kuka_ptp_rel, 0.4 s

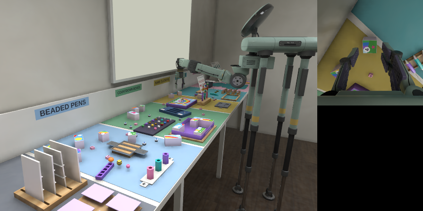R joints 11 104 98 59 74 90 -6, 721 -428 86, 0 0 -100, -89 -45 0, 54. Torso joints 618. Base. Camera 414 1675 460, 23 -94 -26, -97 -24 1

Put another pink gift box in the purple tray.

PTP_REL {A1 -1.07, A2 -1.47, A3 0.76, A4 2.19, A5 0.91, A6 -1.98, A7 -0.88}
